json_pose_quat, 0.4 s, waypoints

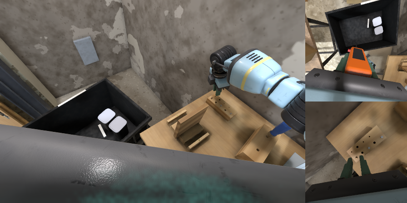R 597 -239 100, 6 -24 -97, -97 -26 1, 22. L 248 503 383, 0 1 -100, 49 -87 -1, 42. Base. Head 9 53. Camera 96 11 626, 59 9 -80, 15 -99 0
{"right": {"position": [0.597, -0.239, 0.100], "rotation": [0.079, 0.788, -0.603, 0.097], "gripper": 0.022}, "left": {"position": [0.248, 0.503, 0.383], "rotation": [0.007, -0.967, -0.253, -0.001], "gripper": 0.042}, "base": [0.000, 0.000, 0.000], "head": [0.149, 0.929]}

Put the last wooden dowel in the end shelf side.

{"right": {"position": [0.597, -0.233, 0.051], "rotation": [0.079, 0.788, -0.603, 0.098]}, "left": {"position": [0.249, 0.504, 0.383], "gripper": 0.032}}
